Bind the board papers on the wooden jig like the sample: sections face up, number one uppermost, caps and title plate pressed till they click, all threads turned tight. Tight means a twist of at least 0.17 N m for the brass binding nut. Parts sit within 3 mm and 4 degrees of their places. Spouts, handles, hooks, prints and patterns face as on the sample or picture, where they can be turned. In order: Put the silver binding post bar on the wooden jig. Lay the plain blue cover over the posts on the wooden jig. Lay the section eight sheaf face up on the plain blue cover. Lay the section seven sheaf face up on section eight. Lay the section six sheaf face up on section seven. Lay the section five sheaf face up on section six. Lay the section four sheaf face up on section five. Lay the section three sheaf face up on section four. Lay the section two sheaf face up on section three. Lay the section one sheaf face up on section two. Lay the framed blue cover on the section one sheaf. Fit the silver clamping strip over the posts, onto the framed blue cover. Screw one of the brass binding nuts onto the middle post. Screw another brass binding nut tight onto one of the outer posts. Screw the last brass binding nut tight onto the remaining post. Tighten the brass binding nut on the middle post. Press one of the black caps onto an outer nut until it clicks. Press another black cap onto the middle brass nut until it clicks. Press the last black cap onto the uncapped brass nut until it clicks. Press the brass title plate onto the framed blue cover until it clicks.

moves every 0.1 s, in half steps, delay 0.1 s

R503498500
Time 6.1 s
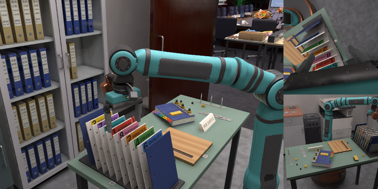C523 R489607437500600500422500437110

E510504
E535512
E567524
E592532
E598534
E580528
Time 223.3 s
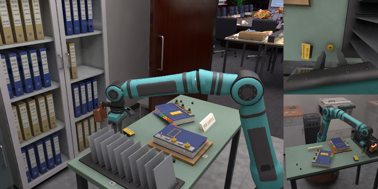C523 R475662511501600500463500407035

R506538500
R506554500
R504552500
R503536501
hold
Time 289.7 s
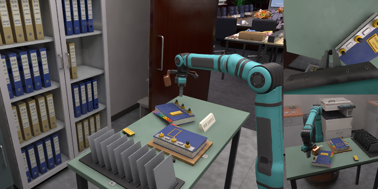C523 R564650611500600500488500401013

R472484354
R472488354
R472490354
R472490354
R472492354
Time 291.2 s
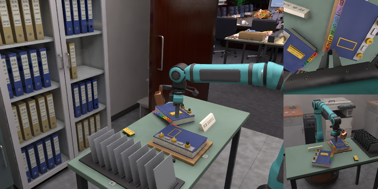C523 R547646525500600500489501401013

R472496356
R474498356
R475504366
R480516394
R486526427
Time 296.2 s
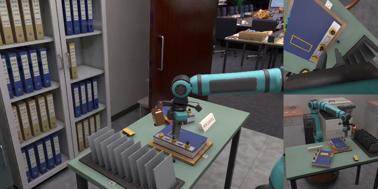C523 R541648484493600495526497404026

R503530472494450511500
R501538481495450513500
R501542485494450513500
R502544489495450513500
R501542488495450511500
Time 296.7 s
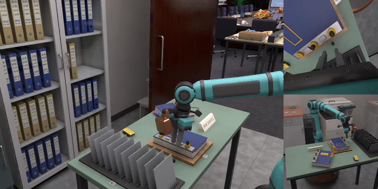C523 R541654480488599488558497418026

R500542490496452512500
R503534491496460510500
R502528493497470508500
R503514495498482504500
hold
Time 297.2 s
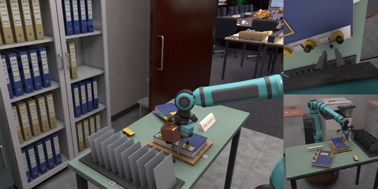C523 R541662478485597481579500438026

R502502499
hold
hold
hold
R498518494
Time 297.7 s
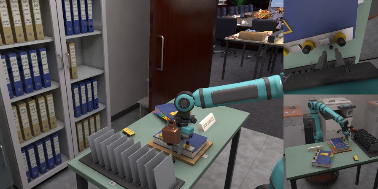C523 R541663478486597481580500440026

R497538488
R493554483
R493552486
R496536491
hold
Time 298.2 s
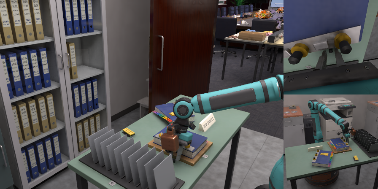C523 R540671476486597481580500440026

hold
R502500499500500500474
R502498499
hold
hold
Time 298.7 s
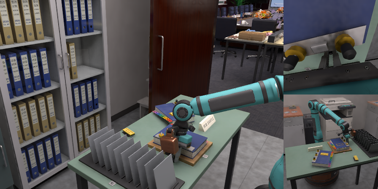C523 R539672475486597481580500440013

R503494501
R505476504
R505452511500502500500
R498422528500514500500
R487404548500526500500
R472400568500538500500
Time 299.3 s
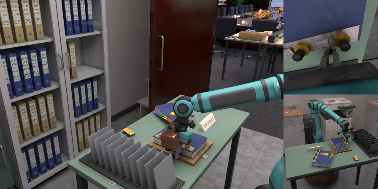C523 R540665478485597481578500437013

R462404582500542500500
R456410590501546502500
R453416593501548501500
R456442590501548501500
R460474583500544500500
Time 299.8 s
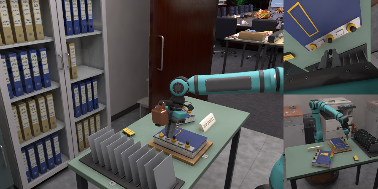C523 R532647494480597486556500417013

R471510563500532500500
R482532538502520501500
R492530519502510501500
R499518506
hold
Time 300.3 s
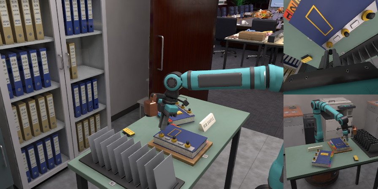C523 R526649504478597490540500408013

hold
hold
R503506499
R504512500
R504518500
R504518500
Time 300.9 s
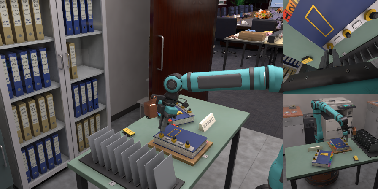C523 R527651505478597490540500408013

R503512499
hold
hold
hold
R503504499
R503510499
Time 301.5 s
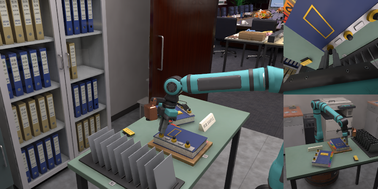C523 R527653505478597490540500408013

R503516499
R503516499
hold
hold
hold
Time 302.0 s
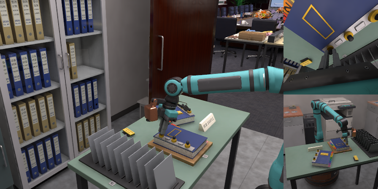C523 R527654505477597490540500408013

R503506499
R503500499
R503498499
R503498499501500498510
hold
hold
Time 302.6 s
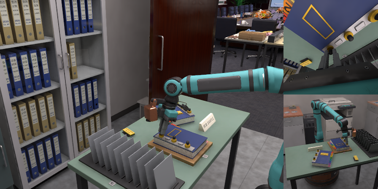C523 R527654505478597490540500408023

hold
R501494498
R500474500
R496452503500504500521
R482446514499516497500
R468456525498530495500
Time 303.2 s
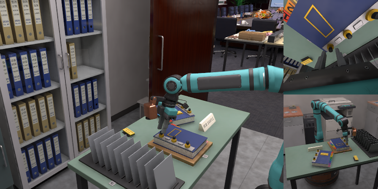C523 R526649505478597491538500407044

R454476534497542492500
R446494537497546490500
R445506538499548491500
R444516539498548491500
R446520539498548491500
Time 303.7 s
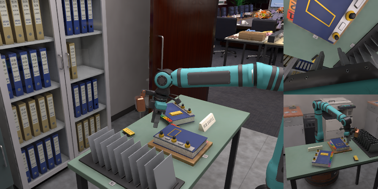C523 R516647512482598495508497400044

R447522538499548490500
R448522538498548490500
R447522537500548490500
R447522539499548490500
R448522539498548490500
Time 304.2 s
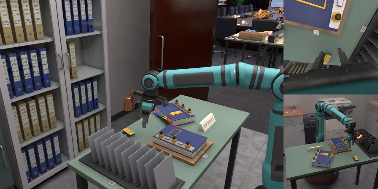C523 R505652520488599499475496403044

R448522539498548492500
R449522537498550492500
R448520537499550492500
R446520536498548490500
R447518537499546489500
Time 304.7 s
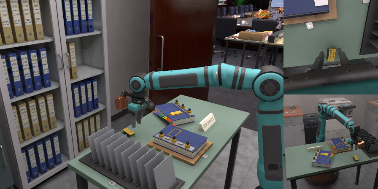C523 R494657527495600500444497417044

R449518536499544491500
R457514530500538493500
R469508522499530496500
R483502514500518497500
R493500507
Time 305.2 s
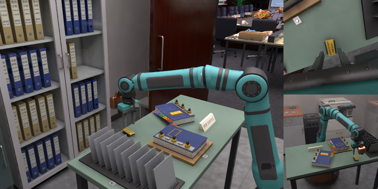C523 R485660533500600500425500434044

hold
hold
hold
R504518498
R507540498
R507556498
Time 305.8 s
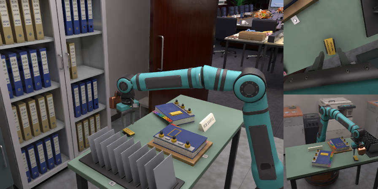C523 R485662533500600500425500434044

R506554500
R504536498
R504518498
hold
R503498500500500500460
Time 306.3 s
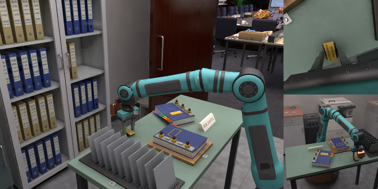C523 R486670533500600500425500434044

R502498501500500500460
R502498501500500500466
hold
R503494500
R504472498500498500500
R511448496500494500500
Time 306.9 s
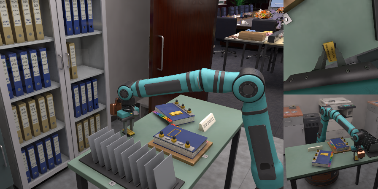C523 R486670533500600500425500434029

R526442491500480500500
R544452486500466500500
R557466482500456500500
R562476481501450499500
R564476482502448499500
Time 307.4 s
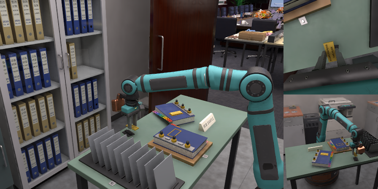C523 R493661531500600501440501420029

R563478481502448499500
R564476481502448499500
R565476481502448499500
R564474480502448499500
R563474481502448499500
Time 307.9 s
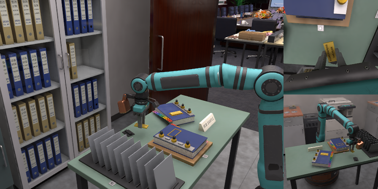C523 R505657527500600502473502404029

R561474481502448499500
R561474481502448500500
R562476482502448500500
R563474480500448500500
R562476481500448498500
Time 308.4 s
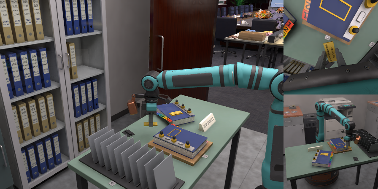C523 R517653523500600504509504400029

R562474481500448498500
R562476481502448498500
R562476482502448499500
R562478482503448499500
R561484481503448499500
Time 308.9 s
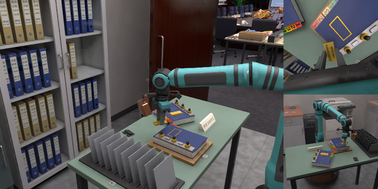C523 R529648520499600505543504410029

R560492482501448498500
R559504481501448498500
R558514481501448498500
R554526483500452500500
R542536487500462500500
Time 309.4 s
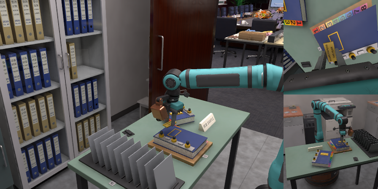C523 R540649516498600505572505431029

R530542491500474500500
R516532494
R507518497
R503506498500498500500
hold
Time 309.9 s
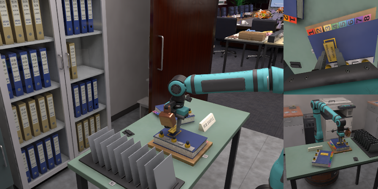C523 R543655515498600505580505440029

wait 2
R504504502501500502500
R506512501
R507516502
R503516500
R503512500
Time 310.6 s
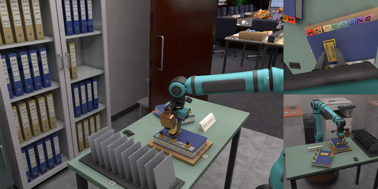C523 R544658515497600505580505440029

R502508499
R504504495
R502500493
R502500493495502496500
R502502496491500494500
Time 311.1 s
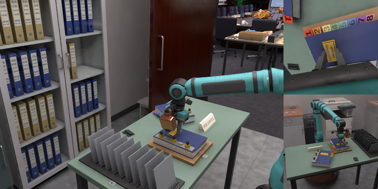C523 R544659515497600505580505440029

R502502499489500496500
R501504502493500498500
R501506502
R503508500
R503508500500500500500
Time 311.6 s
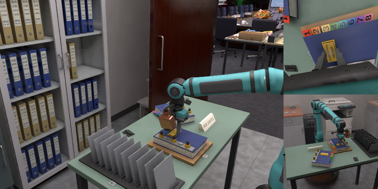C523 R544660515500600500580500440029

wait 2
R502502499
R502498499
hold
R502498499500500500510
R502498499500500500509
hold
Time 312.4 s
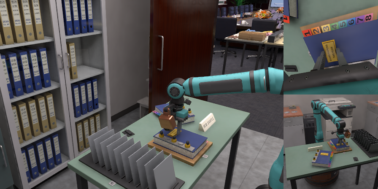C523 R544660515500600500580500440038

hold
R503494500
R503476500
R503452500500500500522
R502420499
R502394499
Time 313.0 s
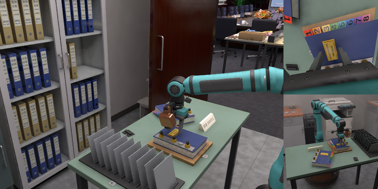C523 R544654515500600500580500440060

R502380499
R502380499
R502398499
R502422499
R502452499
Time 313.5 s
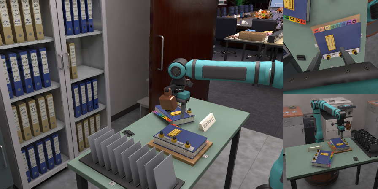C523 R544633515500600500580500440060

hold
hold
hold
R503498500
hold
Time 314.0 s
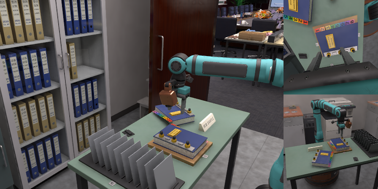C523 R544630515500600500580500440060

hold
hold
R502498499
hold
hold
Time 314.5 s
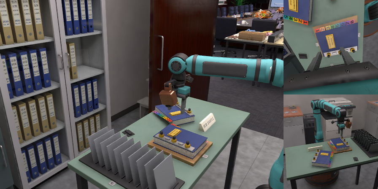C523 R544630515500600500580500440060

done
